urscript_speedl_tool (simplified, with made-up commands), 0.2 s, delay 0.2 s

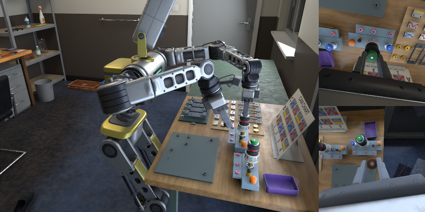R 227 423 760, 47 88 -3, -5 0 -100, 25. L 379 518 1019, 0 100 0, 36 0 93, 27. Base. Camera 703, -1 43 90, 100 2 0

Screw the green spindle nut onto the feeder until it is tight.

right: speedl(in_tool([0.000, 0.000, 0.000, 0.00, 0.00, 0.00]), a=5)
right: rq_move(225)
left: speedl(in_tool([0.000, 0.000, 0.000, 0.00, 0.00, 0.00]), a=5)
left: rq_move(226)
set_base([0.000, 0.000, 0.00])
